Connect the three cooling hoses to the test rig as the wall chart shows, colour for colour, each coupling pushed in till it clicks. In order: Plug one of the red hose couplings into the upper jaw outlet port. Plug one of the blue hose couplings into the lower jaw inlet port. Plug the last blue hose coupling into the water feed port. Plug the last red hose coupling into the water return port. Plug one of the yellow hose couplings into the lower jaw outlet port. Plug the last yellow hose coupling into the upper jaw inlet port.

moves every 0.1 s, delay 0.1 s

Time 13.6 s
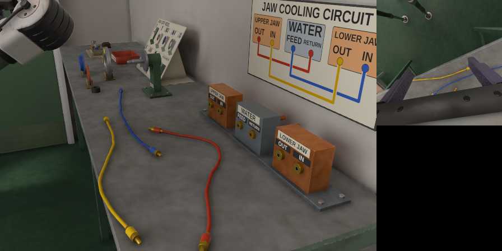C523 R380537490500600500488500599110e429518424

hold
B505501500
B517504500
B529508500
B532508500
B523506500
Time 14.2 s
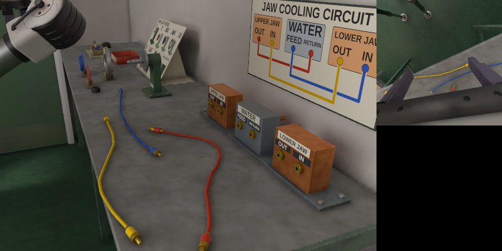C523 R388537493500600500488500599110e435518427

hold
hold
hold
hold
hold
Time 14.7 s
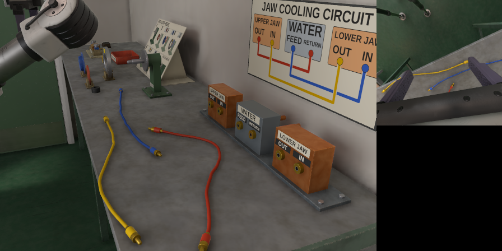C523 R391537494500600500488500599110e441518429

hold
hold
hold
R509506501500500500460
R518513503500501501460
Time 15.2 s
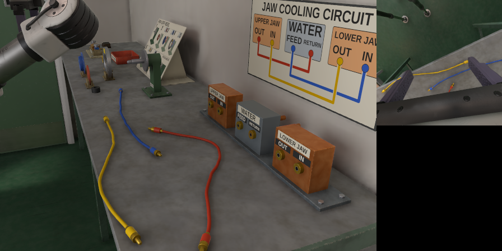C523 R392538494500600500488500599110e441518429

R529522504499504504460
R538528506499506507500e512522480
R542531506500507509460e509519474
R543531506500508510460e509522476
R543531506500509510466e505515478
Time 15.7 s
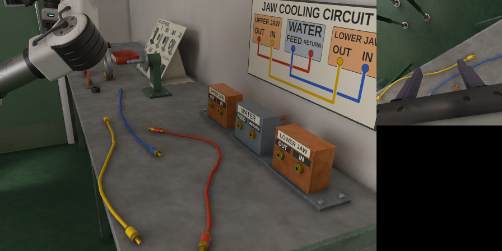C523 R410551497488599500497500600066e446527421

R543531507500509510500e505516482
R543531507501509510500e506521487
R543531507501509510500e504516489
R544531506501509510500e503515491
R543531506502508510500e505521496
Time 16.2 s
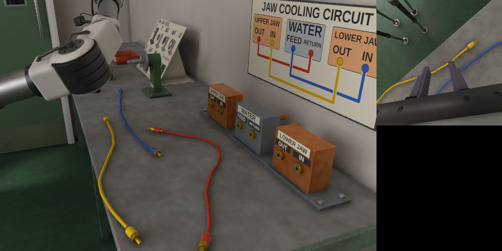C523 R433568501469595504514501599036e449537412

R543532507502508509500e506527501
R543532507502509509500
R542531507502509510500
R542531507503509510500
R541533507503509509500
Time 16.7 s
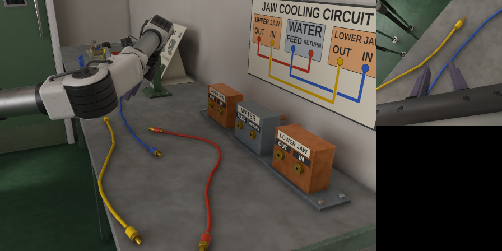C523 R457585504453587514530501596036e452551413

R539534506503508508500
R533532505503506506500
R527527505502505504500
R519520504501503502500
R512514502
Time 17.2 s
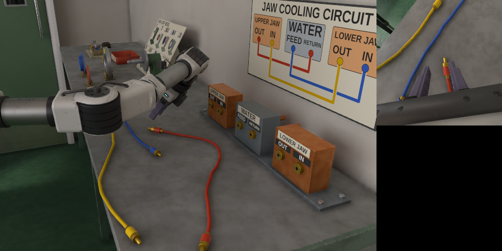C523 R475601507444580524541501591036e453563420

R506507501
hold
hold
hold
R496507503500501500500
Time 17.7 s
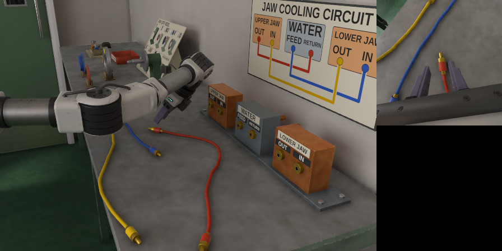C523 R477604507445580524541501591036e452565423

R492515507500503500500
R492522507501503501500
R495524504501502501500
R498520501500502500500
R499514500
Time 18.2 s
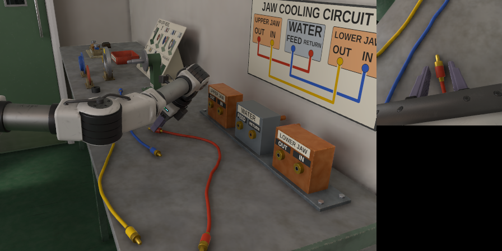C523 R474613510445579527545501590036e452570421

R500507500
R500504500500499500464
hold
hold
hold
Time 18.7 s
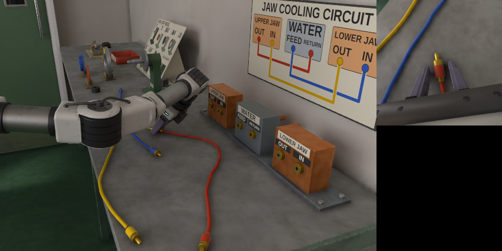C523 R474615509445579528545500589036e452572421

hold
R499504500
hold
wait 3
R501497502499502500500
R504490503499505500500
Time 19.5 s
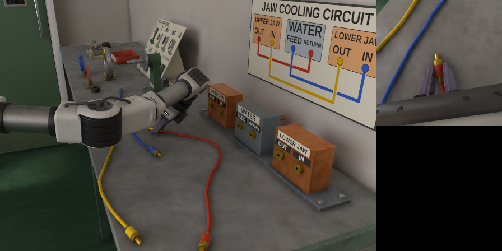C523 R474615510445579528545500589016e452572421

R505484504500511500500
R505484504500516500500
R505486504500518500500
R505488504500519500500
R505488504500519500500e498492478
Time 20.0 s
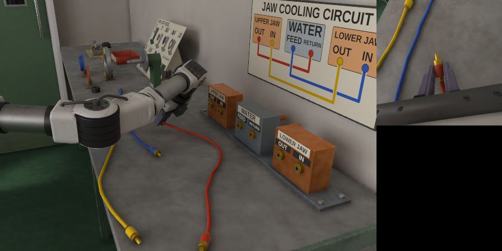C523 R477608512454579539566501575017e452569416

R506488504501519500500
R507489504500519500500
R507490504500519500500
R507490505500519500500
R508491505500519500500
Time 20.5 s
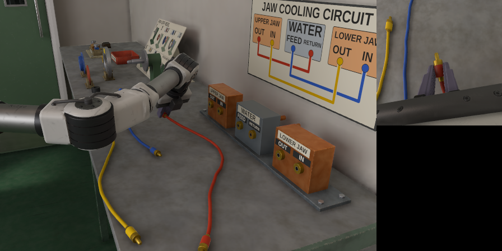C523 R480602514470579553588501547016e451565406

R508492505500519500500
R509492506500519500500
R510492507500520500500
R510494506500520500500
R510495506500519500500
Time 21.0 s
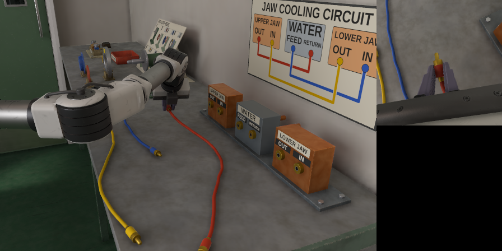C523 R485597517491579560599502513016e450559401

R511495507500519499500
R511496507500519499500
R511497507500519500500
R511499507500519500500
R511499507500520500500
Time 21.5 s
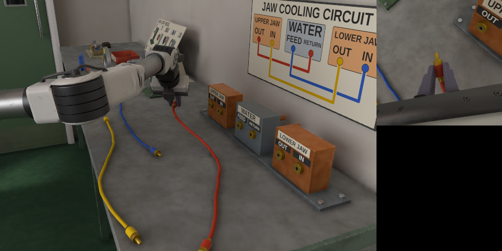C523 R491596521513580559597502477016e450550402

R511499506500520500500
R511500506500519500500
R512500506500519500500
R512500506500520500500
R511501506500520500500
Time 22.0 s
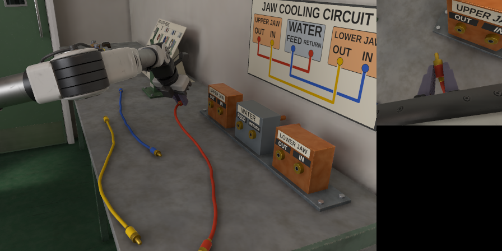C523 R497596524533580551583502444016e449540408

R511502506500520500500
R511502505500520500500
R511502506500519500500
R511504505499519500500
R511505505499519500500
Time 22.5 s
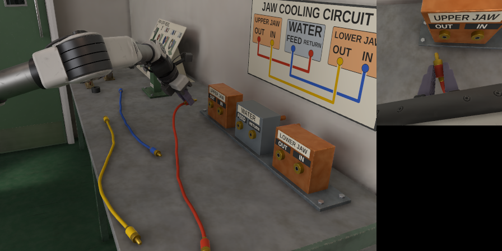C523 R503597527548580536558502418016e448535420

R510506504500517499500
R510506503500514499500
R510507503500509500500
R509508504500505500500
R506506502
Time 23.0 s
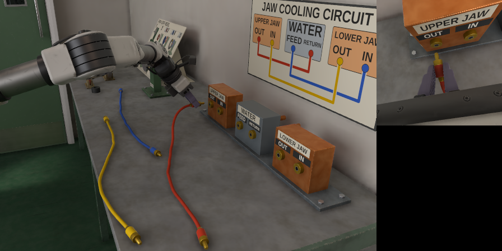C523 R509600529556580522536501407016e448536431

R502502501500501500500
hold
hold
R504500500
R508501501
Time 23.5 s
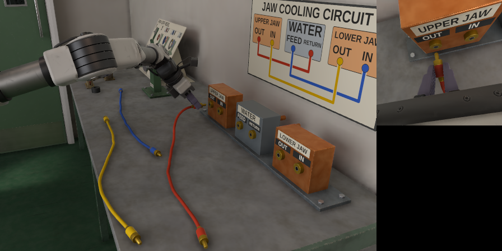C523 R510602530556580522534501406016e448538433

R508501502
R506500503
R506500503
R505500502
R503500501
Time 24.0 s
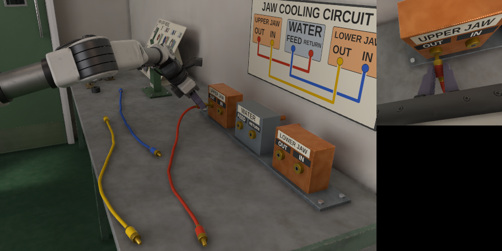C523 R514602531556580521534501406016e449540435

hold
hold
R506500502
R510500504501500499500
R513500505501500497500
R514500505501499496500
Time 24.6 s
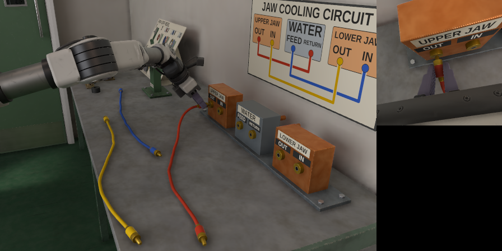C523 R515602532556580521534501406016e449541436

R516500506502499496500
R518500507503499495500
R518500507
R514500505502499496500
R509500503501499497500
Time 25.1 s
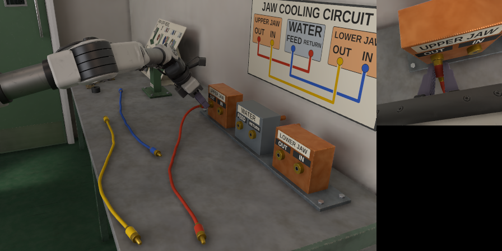C523 R517602532557579521534501406016e448542438

R503500501501499499500
R500500500
R498500500501500500500
R498500500
hold
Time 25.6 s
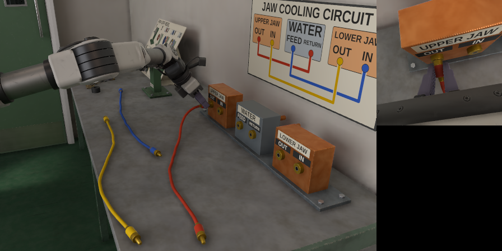C523 R517602532557579522534501406016e449541437

hold
R500500500500500500500
hold
hold
hold
R499500500500500500511
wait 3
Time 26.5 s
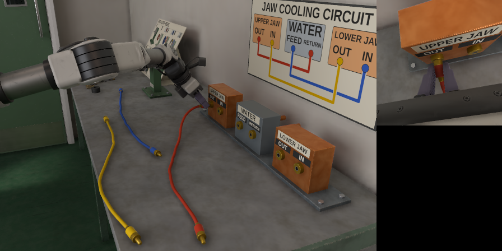C523 R517602532557579522534501406017e449541437

hold
hold
R498497499500500500509
R491490496
R484483491500503501500
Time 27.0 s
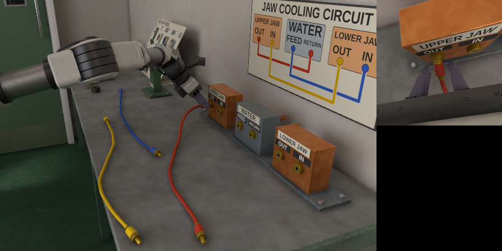C523 R516601532557579522534501406036e449541436

R478481482499509501500
R476484475499514500500e498486484
R477489471500517500500e500494483
R479495470500519500500e502502485
R480499469500519500500e502503488
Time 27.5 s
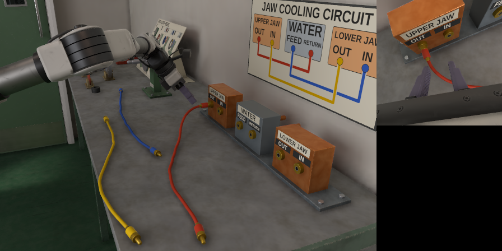C523 R504593520560580509514501401036e448533429

R481501469500519501500
R481502468500519501500
R481502468499520500500e502504490
R480502468499520500500e504510490
R481503468500519501500
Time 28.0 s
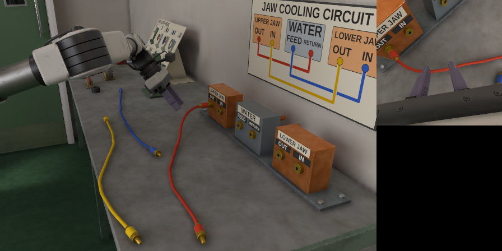C523 R493593504559580488479501402036e448533422

R481503468500519501500
R481504468499519501500
R481505469499519500500e497493493
R481508469499519500500e497493493
R481510470500519500500
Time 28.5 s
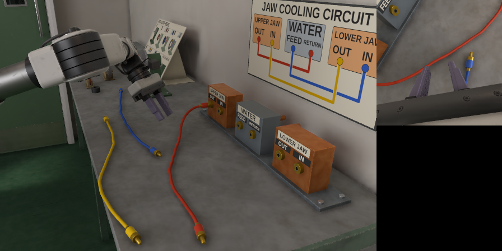C523 R483595487551580468447501415036e448533417

R482514472500518501500
R485518476500515501500
R488518481500511501500
R491515486499506500500
R494511491499503500500
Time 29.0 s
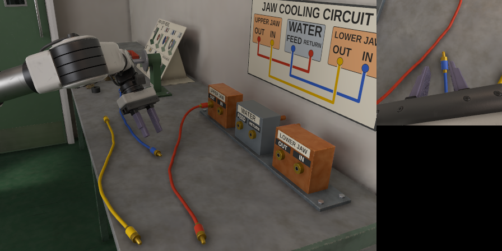C523 R475603474541580456426501433036e448535412

hold
R499501499
R500500500
hold
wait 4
R504505497500503500500
